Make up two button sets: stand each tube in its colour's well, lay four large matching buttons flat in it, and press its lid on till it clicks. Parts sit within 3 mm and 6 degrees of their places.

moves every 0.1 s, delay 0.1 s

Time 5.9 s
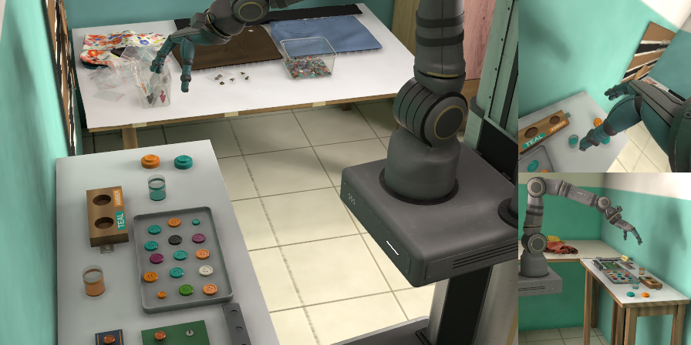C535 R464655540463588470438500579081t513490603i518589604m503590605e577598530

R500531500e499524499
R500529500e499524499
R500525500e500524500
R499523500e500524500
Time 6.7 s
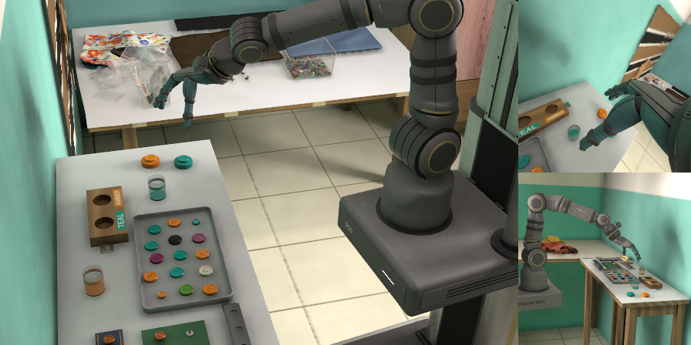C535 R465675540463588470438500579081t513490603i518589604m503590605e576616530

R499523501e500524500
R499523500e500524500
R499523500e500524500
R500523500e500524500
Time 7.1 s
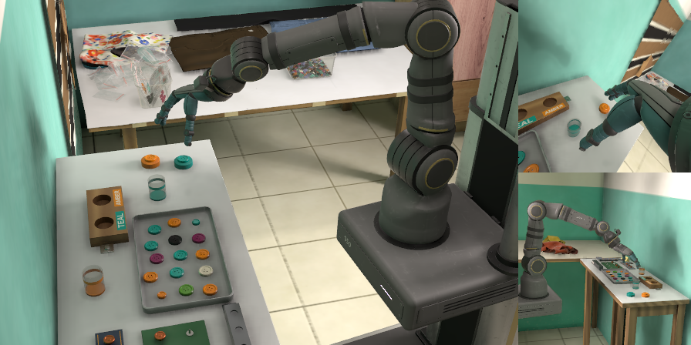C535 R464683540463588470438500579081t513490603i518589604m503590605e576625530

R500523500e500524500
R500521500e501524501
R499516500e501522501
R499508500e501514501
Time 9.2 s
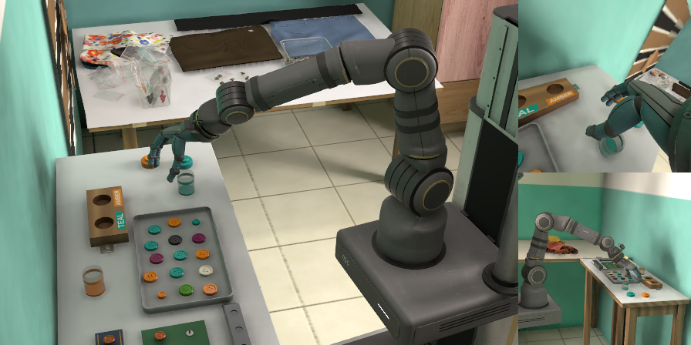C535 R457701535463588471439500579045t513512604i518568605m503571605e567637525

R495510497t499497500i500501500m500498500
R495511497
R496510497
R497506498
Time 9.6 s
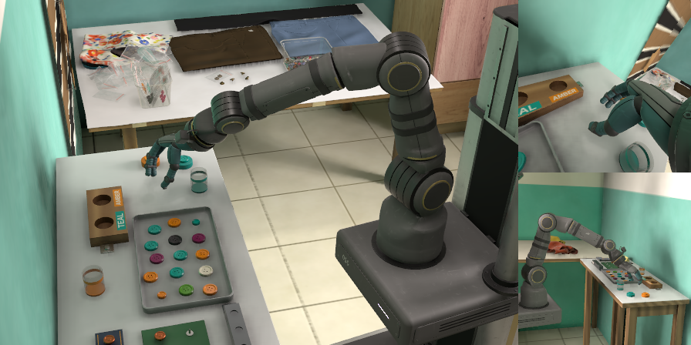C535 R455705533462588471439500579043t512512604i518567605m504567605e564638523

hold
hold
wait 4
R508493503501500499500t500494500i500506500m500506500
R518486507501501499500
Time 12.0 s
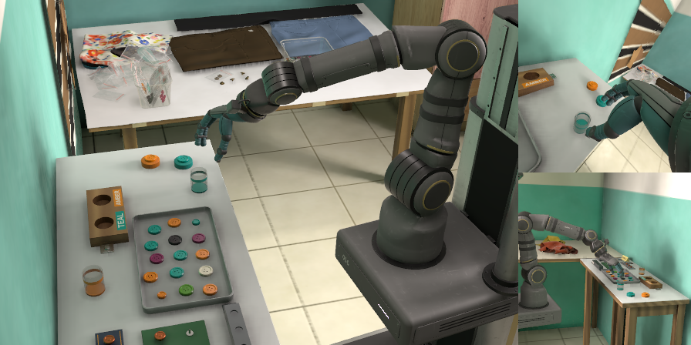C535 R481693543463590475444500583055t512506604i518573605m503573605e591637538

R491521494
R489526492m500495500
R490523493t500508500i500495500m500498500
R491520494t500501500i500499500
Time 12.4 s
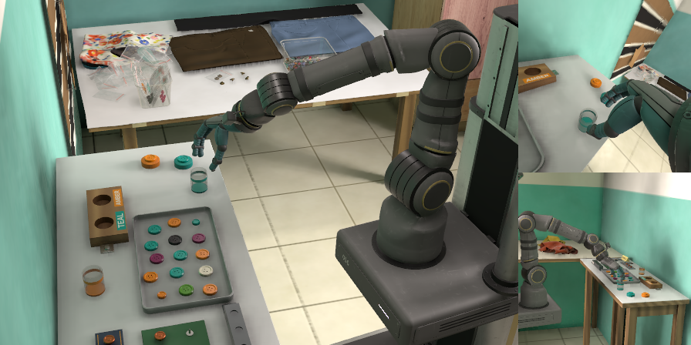C535 R478700541463590475444500583046t513510604i518568605m504568605e586636535

R492518495
R494512497
Rt500499500
hold
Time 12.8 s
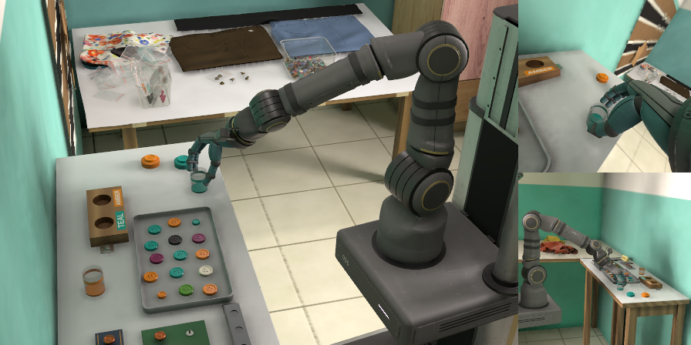C535 R475706539463590475444500583044t513511604i518567605m504568605e582635532

hold
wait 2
Rt500505500i500495500m500495500
hold
Rt500505500i500495500
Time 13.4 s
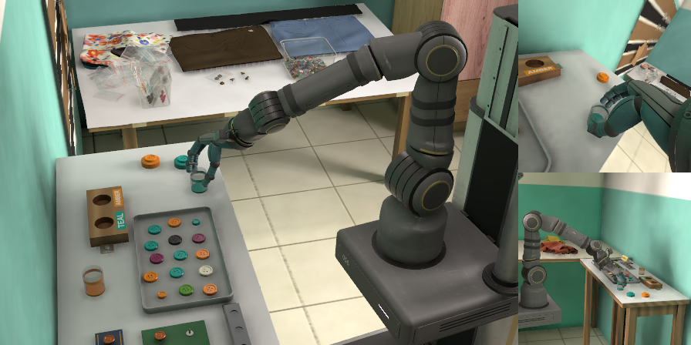C535 R475706540463590475444500583036t513515604i518563605m504564605e582635532

Rt500504500i500495500m500496500
Rt500504500i500495500m500496500
Rt500504500i500495500m500496500
Rt500499500i500499500m500496500
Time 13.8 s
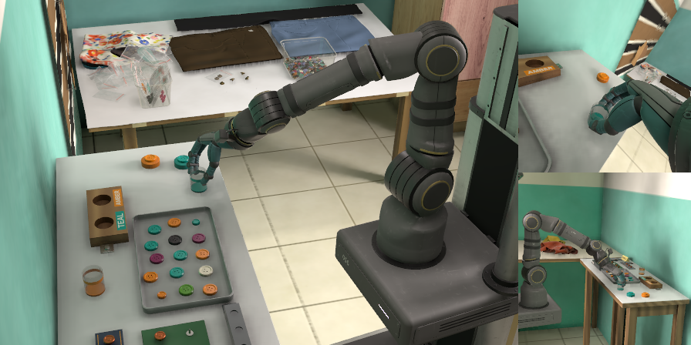C535 R475706540463590475444500583030t513517605i518559606m504560605e582635532

Rt500499500i500501500m500496500
Rt500503499i500498499m500501500
Rt500509499i500495499m500501500
Rt500511498i500494499m500500499
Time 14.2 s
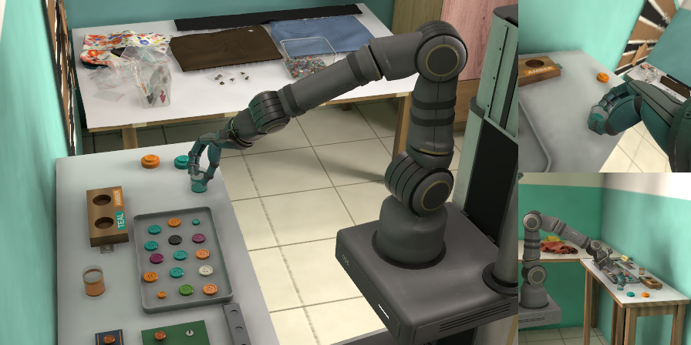C535 R475706540463590475444500583029t513518604i518559605m504560605e582635532

Rt501509498m500498499
R496496497t501508499i499493499m500497499
R489489491t501507499
R479485482
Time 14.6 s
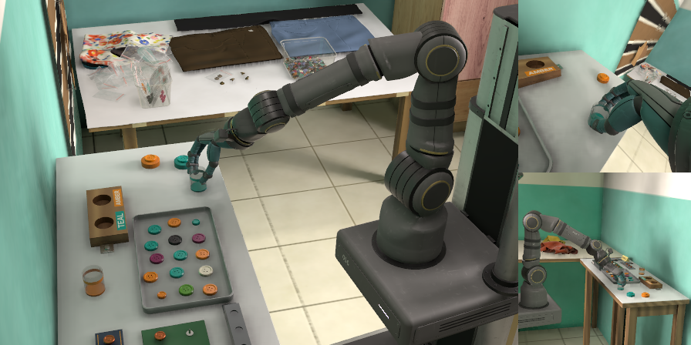C535 R474704538463589475444500583028t512518604i518558606m503559605e581635532

R467487473t501509498
R459489466
R455491462t501510498i500493498
R455491462501500500500t501511498i500492498m500497499
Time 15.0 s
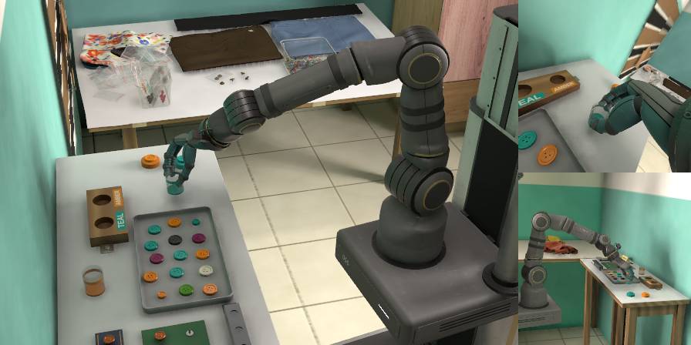C535 R458700525464590475444500583028t512519604i517558605m503559605e569637525

R455492462
R455494462500500500500
R456498463500500500500
R460500467
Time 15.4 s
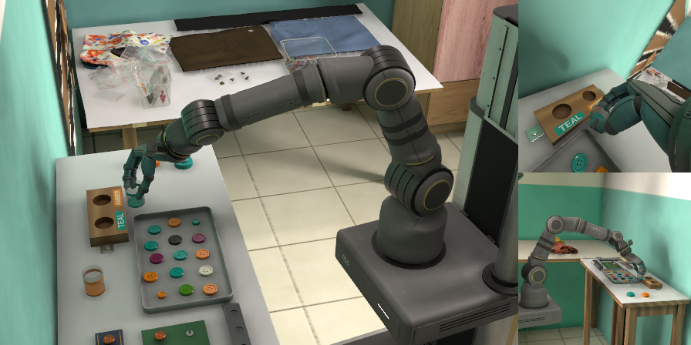C535 R443698513464590476445500583027t512519604i518558605m503559605e553643515

R468501474500500500500
R479500483
R490500492
hold
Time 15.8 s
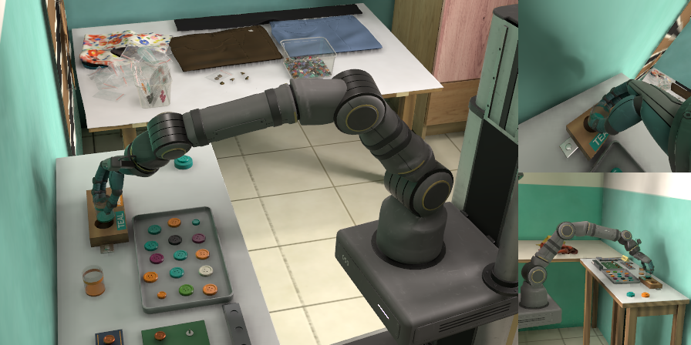C535 R434698505465590476445500583027t512519604i518558605m503559605e544649511

hold
hold
hold
hold
R499499501
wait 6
R500502499
R501505498
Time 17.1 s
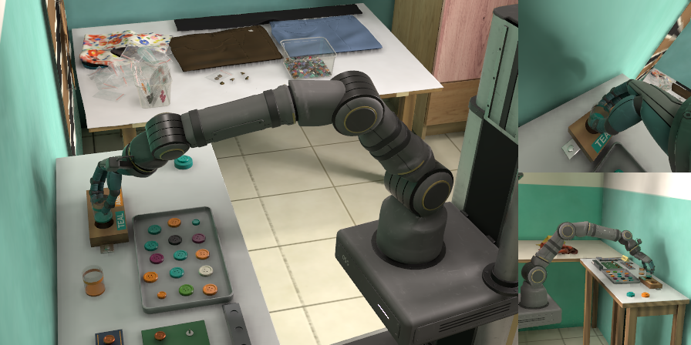C535 R434698505464590476445500583027t512519604i518558605m503559605e544649511

R501507498
R500507499
R499507500
R499508501
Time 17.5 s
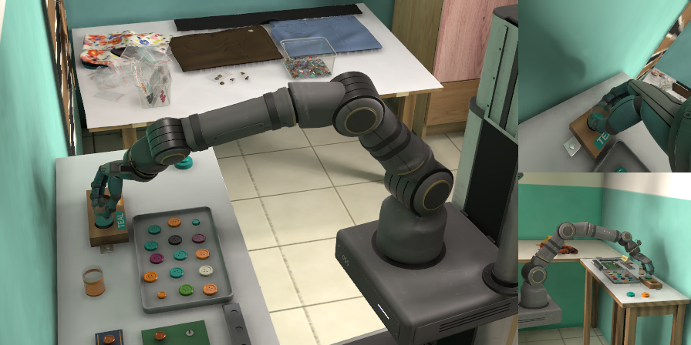C535 R434701504464590476445500583027t512519604i518558605m503559605e544650510

R500509501
R500508501
R500505500
hold
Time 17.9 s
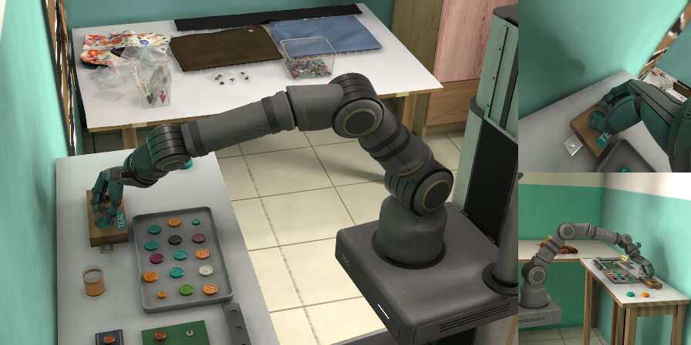C535 R434704505464590476445500583027t512519604i518558605m503559605e544650510

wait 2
Rt501505499i500496499m500499500
R500499501t500501500i500499500m500499500
R500498501t500499500i500501500m500501500
R500495500t500499500i500502500m500502500
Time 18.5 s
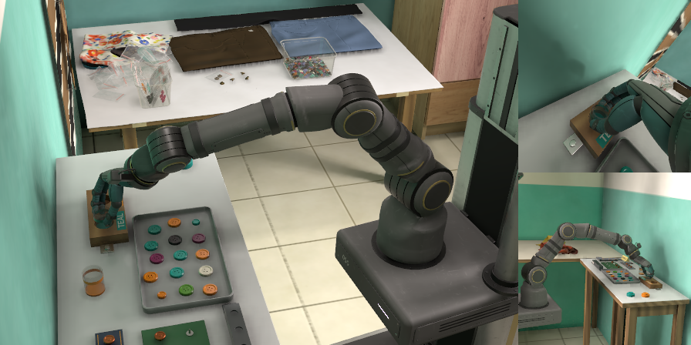C535 R434704505464590476445500583029t512518605i518559606m503559605e544650510

R500486498t500498500i500502500m500503500
R500477496500498501500t500497500i500503500m500503500
R502477490499495501500t500492500i500509500m500508500
R503483483499491501500t500490500i500512500m500511500
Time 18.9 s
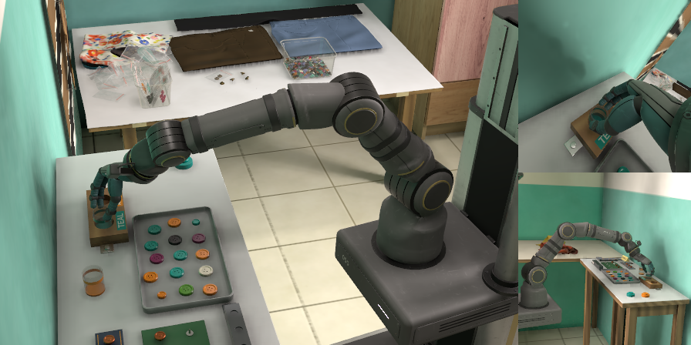C535 R434697503464590475443500582037t512514605i518563606m503564605e545649511

R505490473498487501500
R506495468498484502500
R507497464497482502500
R507498463497482502500
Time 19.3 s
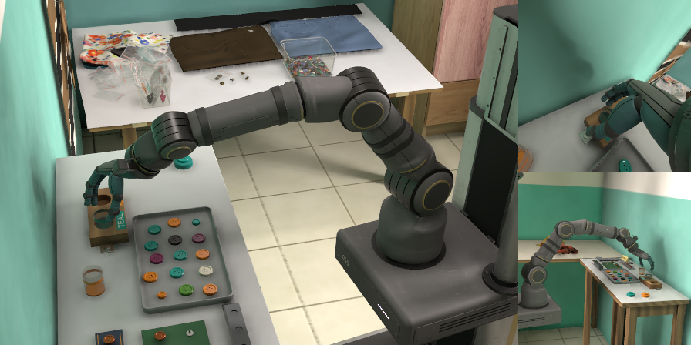C535 R436695493467589468430500572054t512506605i518573606m503573605e548647512

R506497463497482502500
R506497463497482502500
R506498468498484502500
R505498475498487502500
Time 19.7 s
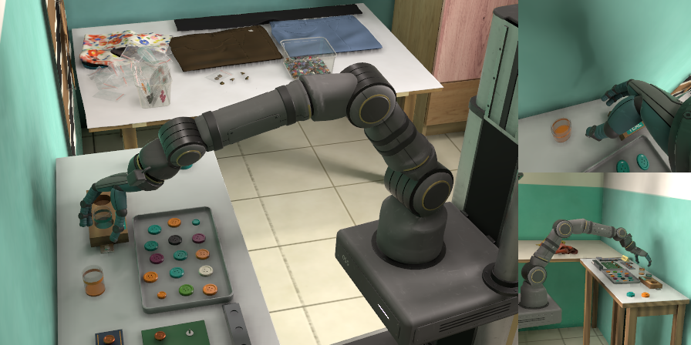C535 R439694479474587458415500553054t512506605i518573606m503573605e549646512

R503499485
hold
hold
hold
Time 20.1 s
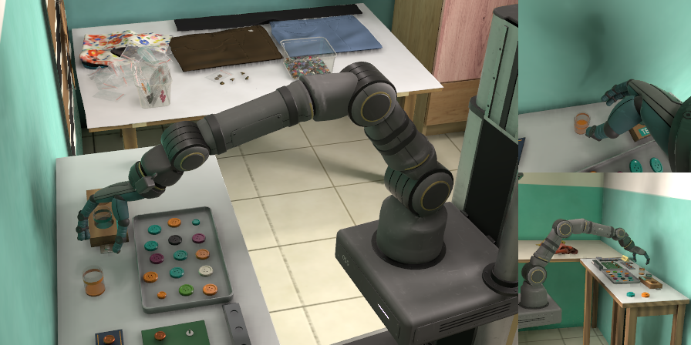C535 R440694473476586454411500546054t512506605i518573606m503573605e549646513

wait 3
R496510495t500505500i500496500m500495501
R494520490500499500500
R492525487i500496500m500496500
R493522488t501503500i500499500
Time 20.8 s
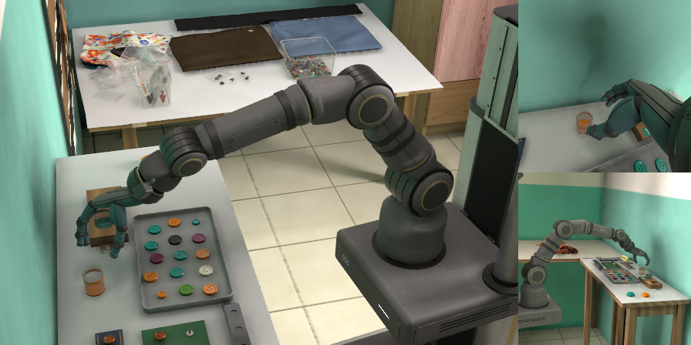C535 R438699471477586454411500545046t512510605i518569606m503569606e546648511

R494519489t501507499i500496499m500498499
R495517491t500501500i500499500m500499500
R497511494t500499500
hold
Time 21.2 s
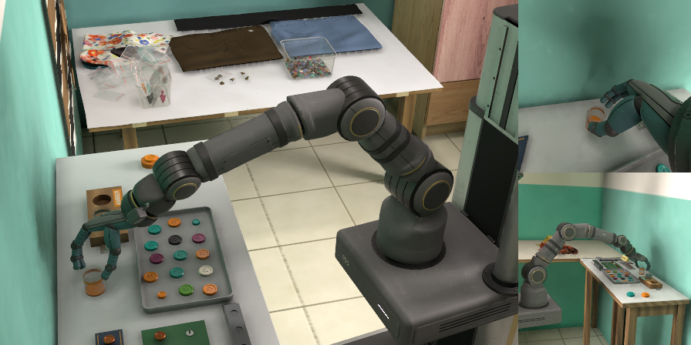C535 R436706467477586454411500545042t513513604i518568605m503567605e543651508

Rt500498500
hold
hold
Rt500505500i500495500m500495500
hold
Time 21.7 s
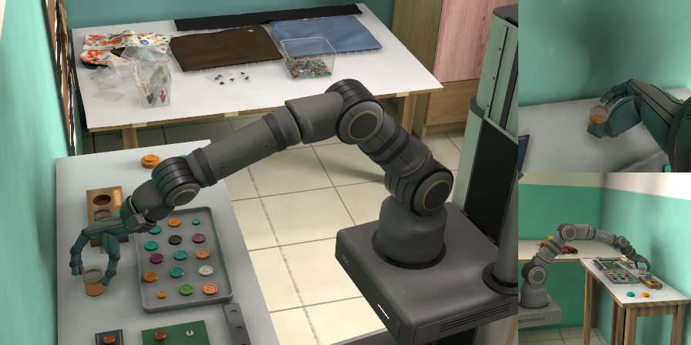C535 R436706467477586454411500545040t513513604i518566606m503565605e543651508

Rt500505500i500495500m500495500
Rt500504500i500494500m500495500
Rt500504500i500494500m500495500
Rt500504500i500494500m500495500
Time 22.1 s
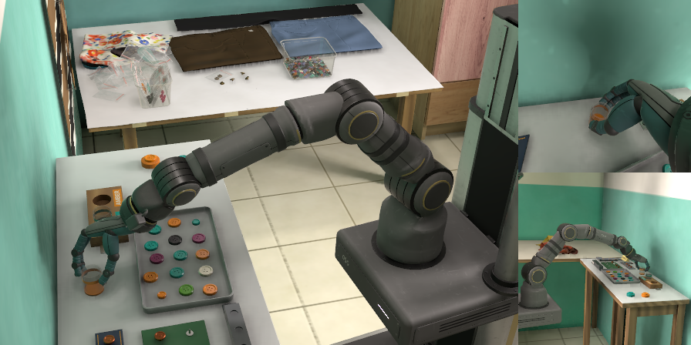C535 R436706467477586454411500545030t513517605i518560606m503560605e543651508

Rt500499500i500498500m500497500
Rt500504499i500497499m500499499
Rt500509498i500495498m500499499
Rt501513498i500493498m500498499
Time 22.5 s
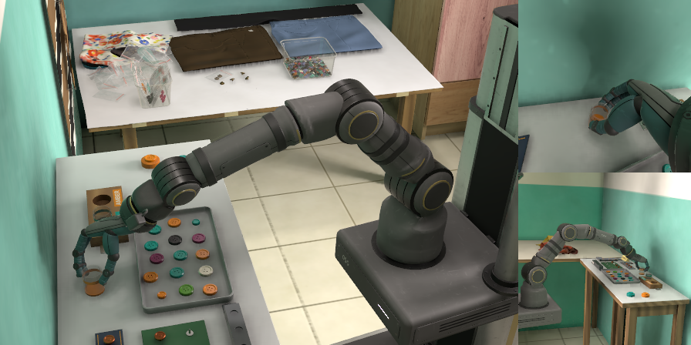C535 R436706467477586454411500545028t513518604i518558605m503559605e543651508

R499495504
R499486511500502500500t501511498m500496499
R497479523500503500500
R496476536500505499500
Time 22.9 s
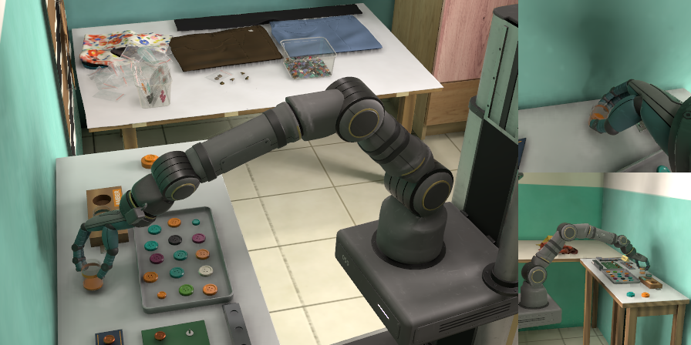C535 R436702470476586455412500547027t513519604i518558605m503558605e544650509

R494476546500507499500
R494476550501508499500
R494479552501507500500
R494482553501507500500
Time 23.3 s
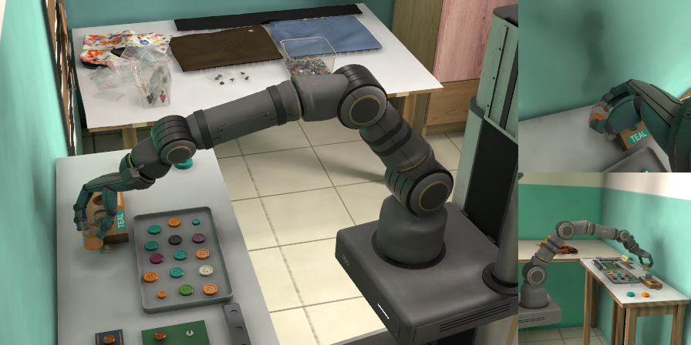C535 R434693488472586458416500555027t513519604i518558605m503558605e546647515

R494488554500508500500
R494493554500508500500
R494502554501508500500
R494511552501507500500
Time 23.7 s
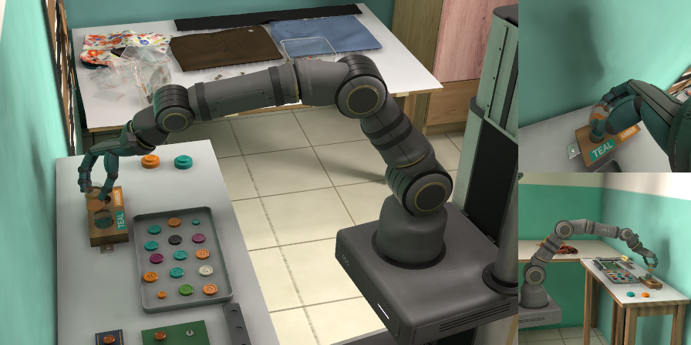C535 R432690509468586461422500563027t513519604i518558605m503558605e546646521

R494518544501506499500
R496521532500505499500
R497517519
R499509509
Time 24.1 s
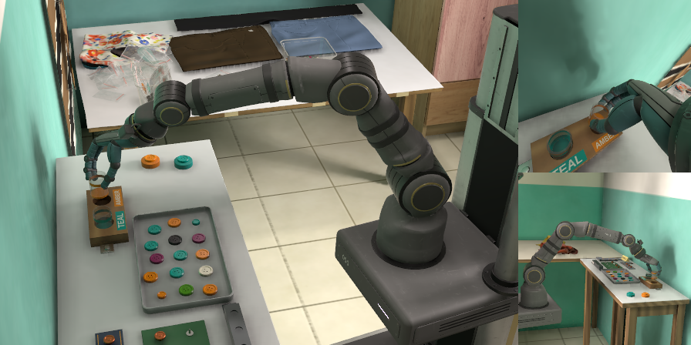C535 R430697522467587463426500568027t513519604i518558605m503558605e544647523

hold
hold
R500499500
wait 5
R501503500
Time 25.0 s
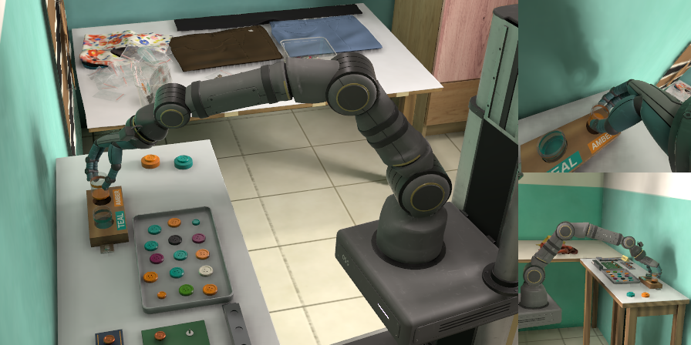C535 R430698523466587463427500568027t513519604i518558605m503558605e544647524

R501506499
R501507499500500501500
R500507499
R500508500
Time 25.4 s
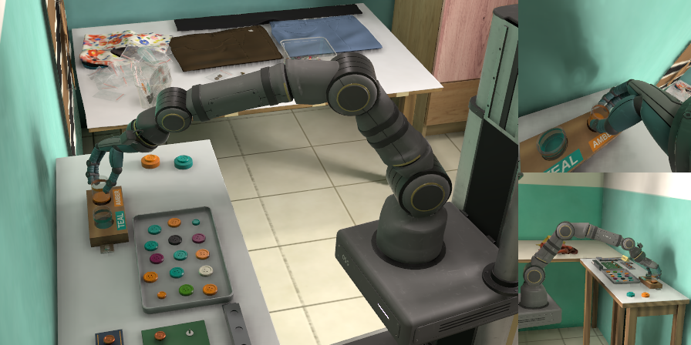C535 R430700522466587463427500568027t513519604i518558605m503558605e544647523

R500508500
R500509500
R500508500
R500506500
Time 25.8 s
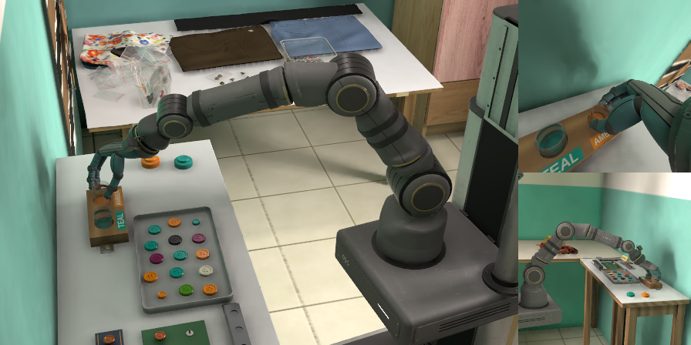C535 R430704522466587463427500568027t513519604i518558605m503558605e544647523

hold
hold
hold
R499500500t500505499i499496499m500498499
R499499500t499500500i500499500m500499500
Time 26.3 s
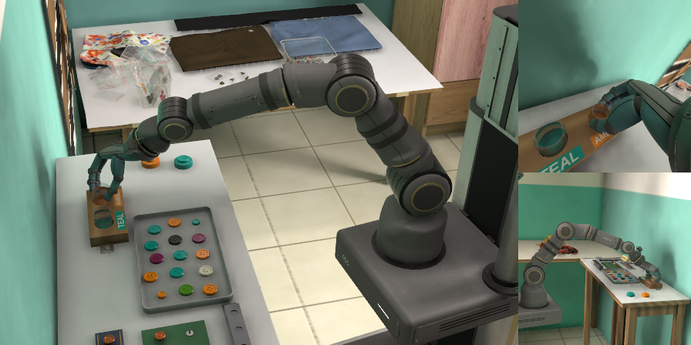C535 R430704522466587463427500568028t513518604i518558605m503558605e544647523

R500498500t500499500i500501500m500501500
R500495501t500499500i500502500m500502500
R501486502t500498500i500503500m500503500
R502476503t500498500i500503500m500503500
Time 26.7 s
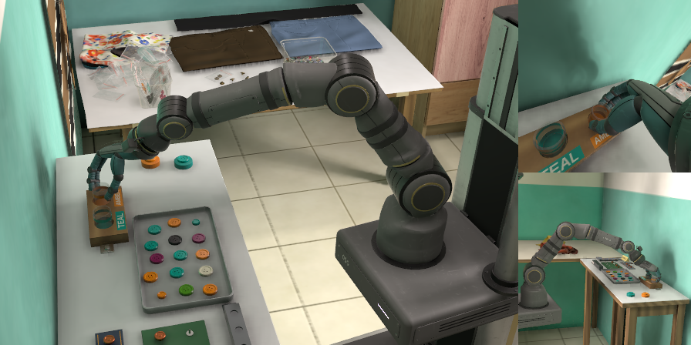C535 R430702523466587463427500568032t513516605i518560605m503560605e544647523

R506472506t500492500i500509500m500509500
R508474509i500509500m500509500
R507484508t500494500
hold
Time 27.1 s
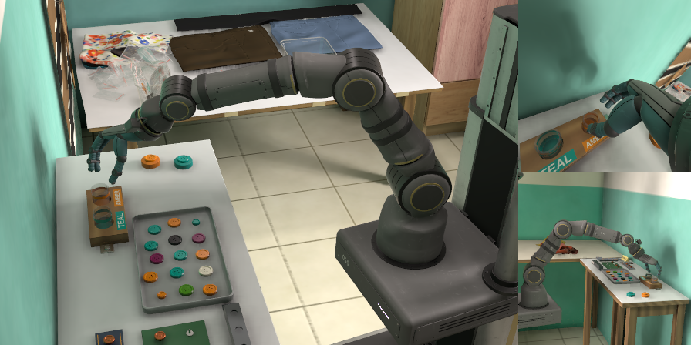C535 R433693525466586463427500568048t513509605i518569605m503569605e548645525

Ri499501500
hold
R500499500
hold
Rt500498500i500503500m501496499
Rt500492501i498509501m501485491
Rt500486500i497514500m501469474
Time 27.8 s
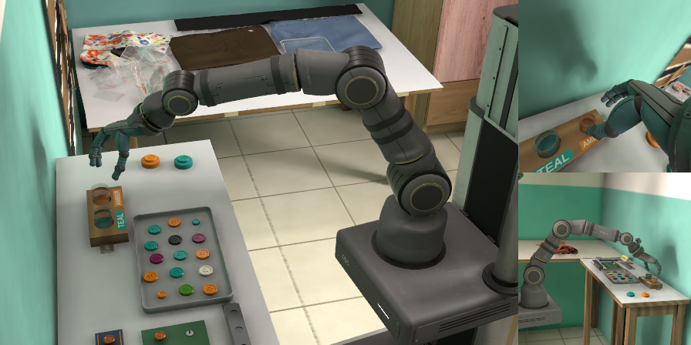C535 R433693525466587463427500568051t513505605i517574606m504564603e548644525

Rt500485498i496514498m501472466
Rt500489498i497509498m501484468
Ri498505498
hold
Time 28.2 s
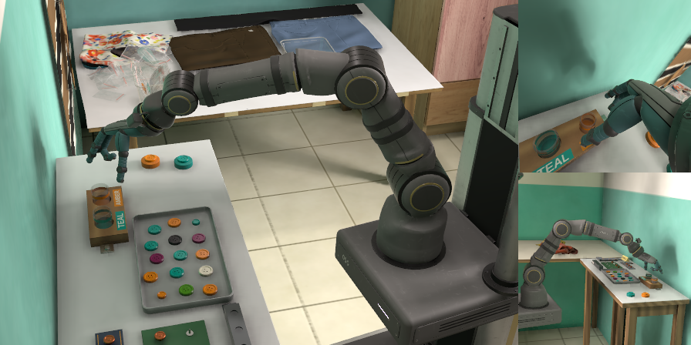C535 R433693525466587463427500568060t513490603i513588604m505537565e548644525

hold
Rm500500499
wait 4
R507502494t500504501i500491500
R516505486500501499500t500508500i500484492
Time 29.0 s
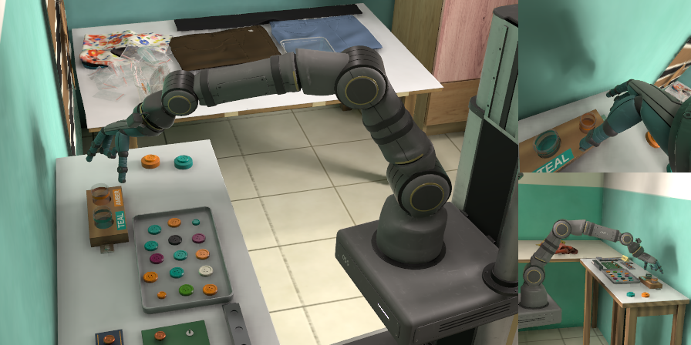C535 R434693525466587463427500568059t513490603i513587604m505537563e549644525

R529509476501501499500t500511497i500483488
R539512469501501499500t500513490i500489488
R545514464501501499500t500512487i501490494
R546515462501501498500t500510490i500497498
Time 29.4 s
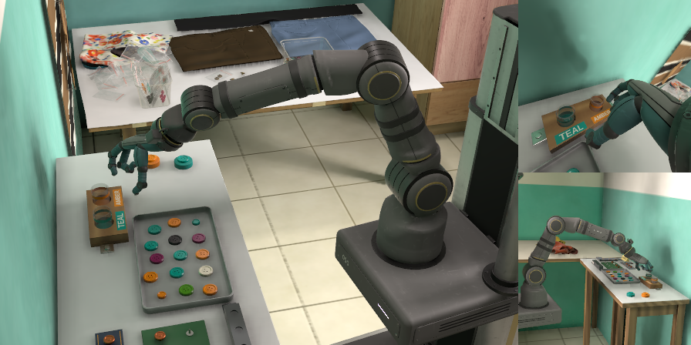C535 R447697514466587465428499569033t513506596i513567592m505537563e559639522

R546515462501501498500t500510495i500496500
R546515462501501498500t499501500i500497500
R547514463501502498500t500502499i500498500
R546514463t500501499
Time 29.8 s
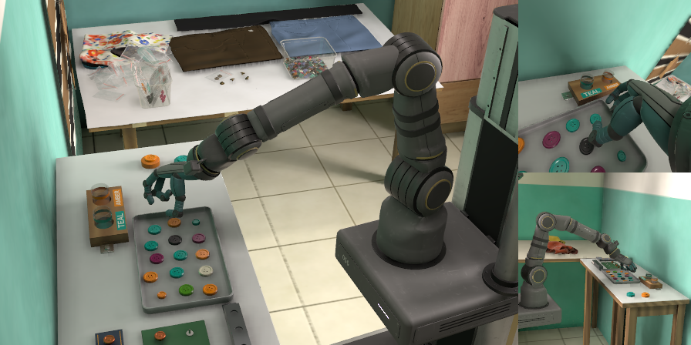C535 R464703500467588467429500570025t513512592i513563592m505537563e570636523

R544514464501501499500t501505498i501497499m500500498
R540513467501501499500t501502500i500499500m500499500
R531510474t500501500i500498500m500499500
R521507483i499501500m500500501
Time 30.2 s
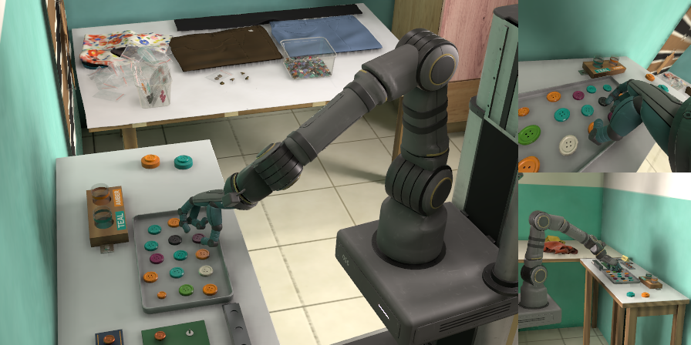C535 R480707487467589468430499571021t513516591i514561591m505536562e576636525

R510503492i500501500
R503501497500500499500
Ri500501500
hold
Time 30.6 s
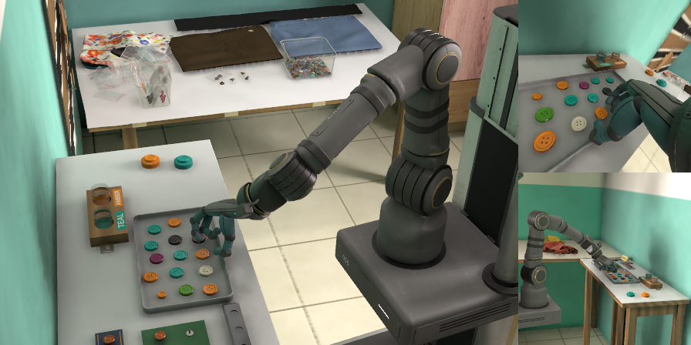C535 R482708485468589468430500571022t513516591i514563591m505537563e576636525

hold
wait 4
R495506504
R490512507
R491516507
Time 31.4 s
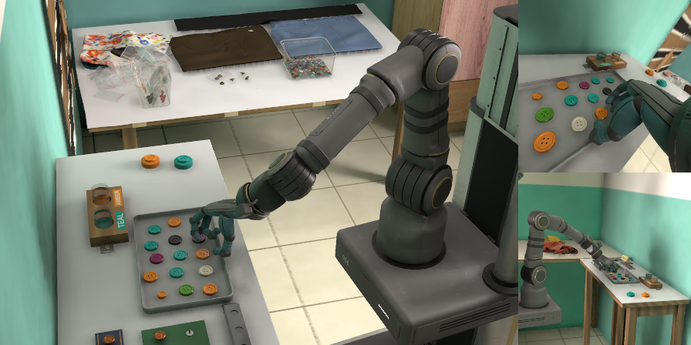C535 R481709486468589469430500571022t513516591i514563591m505537563e575636524

R495514504
R498509501
hold
Rt499500500
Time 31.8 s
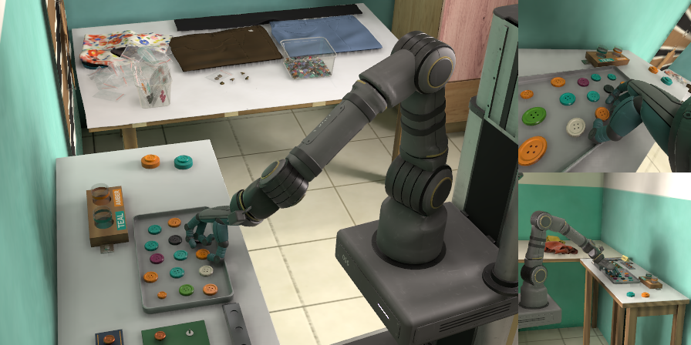C535 R479714487468589468430500571021t514516591i514563591m505537563e573636522

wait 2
Rt500505500i501495500
R500501500
Ri500495500
R499501501i500495500
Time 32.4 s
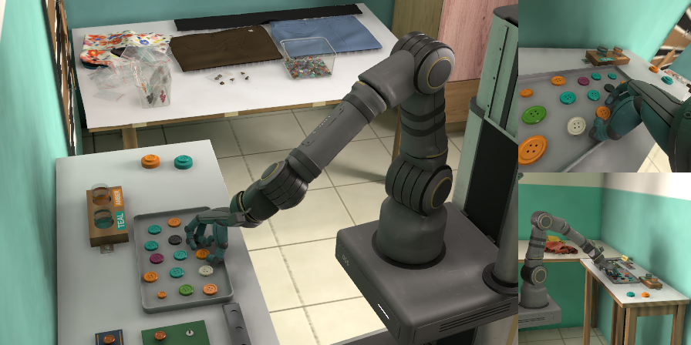C535 R480714487468589468430500571016t515519591i514558591m505537563e573636522

hold
Rt499503500i500495500
Rt499504500i500495500
Ri500497500
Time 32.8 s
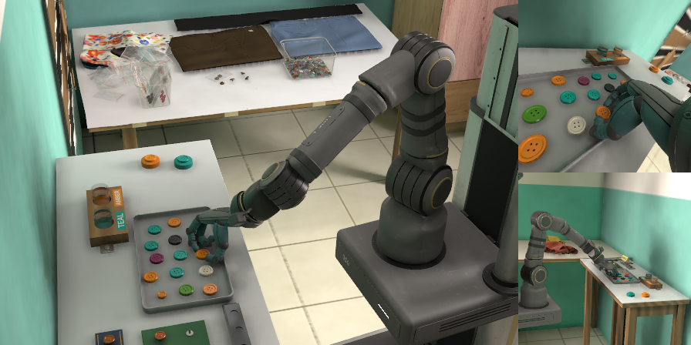C535 R480714487468589468430500571012t515521591i515554592m505537563e573636522

R499498501t499501499i500499499
R498494501t500503498i501497498m500500498
R494486504m500500497
R488480508t500505498i501495498
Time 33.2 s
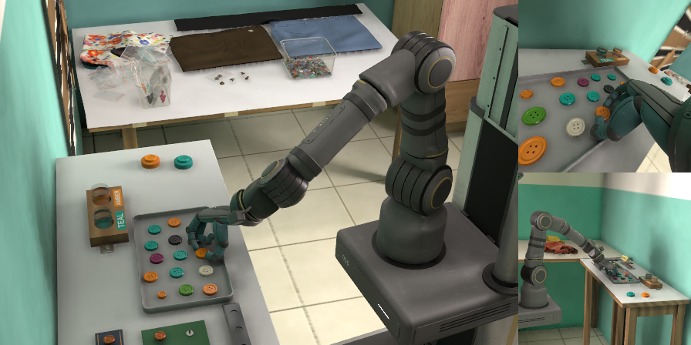C535 R478711488468589468430500571011t515522590i515554592m505537560e574636523

R475480517t499502499i500496498m500500497
R463485525
R455489531t500502499m500500497
R453490533
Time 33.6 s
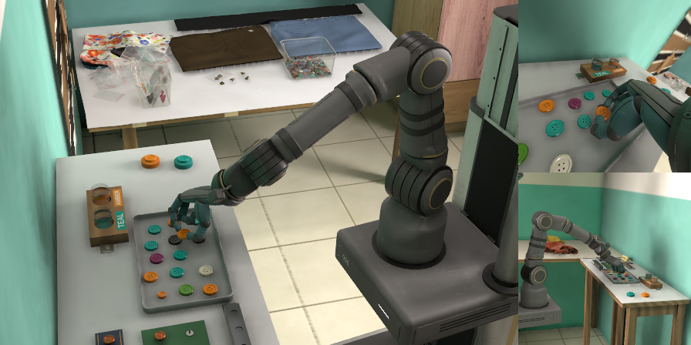C535 R467706496468589468430500571011t515522591i515554592m505537558e570637522

R453489533i501495499
R453489532t500503498i501494498m500500498
R454489532t500504498
R454490532t500505498i501493497m500500498
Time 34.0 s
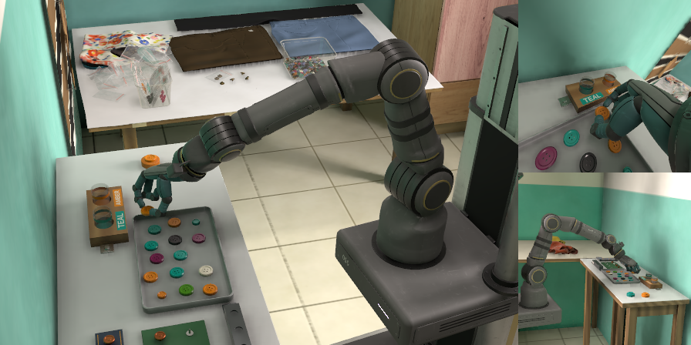C535 R448701509468589468430500571011t515522591i515554592m505537555e559640519

R454492532m500501498
R455494531501500500500t500506497
R462497527
R471500521m500500499
